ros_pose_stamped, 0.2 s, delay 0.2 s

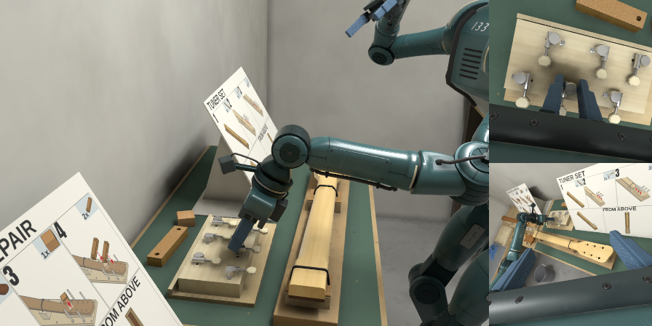R 366 -74 394, 56 66 -50, 51 -75 -43, 110. L 584 487 65, 45 0 -89, 0 -100 -1, 22. Base. Camera 418 1306 533, 17 -92 -35, -98 -18 -1
right_pose: {position: {x: 0.3665, y: -0.0744, z: 0.3944}, orientation: {x: -0.852, y: -0.152, z: -0.385, w: 0.321}}
right_gripper: {position: 0.1100}
left_pose: {position: {x: 0.5844, y: 0.4868, z: 0.0650}, orientation: {x: -0.973, y: 0.002, z: -0.232, w: 0.003}}
left_gripper: {position: 0.0219}
base: {forward: 0.0000, left: 0.0000, turn_left: 0.000}

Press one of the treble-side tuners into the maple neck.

right_pose: {position: {x: 0.3664, y: -0.0746, z: 0.3945}, orientation: {x: -0.852, y: -0.152, z: -0.385, w: 0.321}}
left_pose: {position: {x: 0.5782, y: 0.4636, z: 0.1227}, orientation: {x: -0.970, y: 0.079, z: -0.230, w: -0.019}}
left_gripper: {position: 0.0198}
base: {forward: -0.0001, left: 0.0003, turn_left: 0.000}
